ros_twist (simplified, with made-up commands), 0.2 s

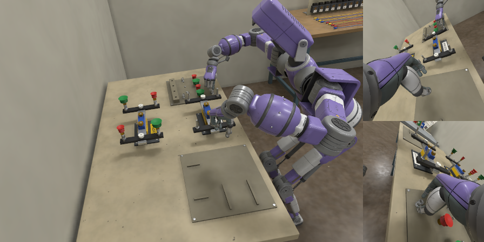R 416 -336 32, 2 4 -100, 50 86 5, 16, tips 15 25 125, 16 68 126, 6 43 74, -10 40 66. L 506 247 196, 0 0 -100, -38 93 0, 42, tips 15 -18 124, 24 -75 126, 6 -75 125, -10 -40 66. Base. Camera 706 982 825, -5 -80 -60, -99 13 -9

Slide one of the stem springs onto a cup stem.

right_twist: {linear: {x: 0.000, y: 0.002, z: -0.037}, angular: {x: 0.00, y: 0.00, z: 0.00}}
right_gripper: {position: 0.015}
right_thumb: {thumb_x: 0.000, thumb_y: 0.000, thumb_z: 0.000}
right_index: {index_x: 0.000, index_y: 0.000, index_z: 0.000}
right_middle: {middle_x: 0.000, middle_y: 0.000, middle_z: 0.000}
right_ring: {ring_x: 0.000, ring_y: 0.000, ring_z: 0.000}
left_twist: {linear: {x: 0.000, y: 0.000, z: 0.000}, angular: {x: 0.00, y: 0.00, z: 0.00}}
left_gripper: {position: 0.042}
left_thumb: {thumb_x: 0.000, thumb_y: 0.000, thumb_z: 0.000}
left_index: {index_x: 0.000, index_y: 0.000, index_z: 0.000}
left_middle: {middle_x: 0.000, middle_y: 0.000, middle_z: 0.000}
left_ring: {ring_x: 0.000, ring_y: 0.000, ring_z: 0.000}
cmd_vel: {linear: {x: 0.000, y: 0.000}, angular: {z: 0.00}}
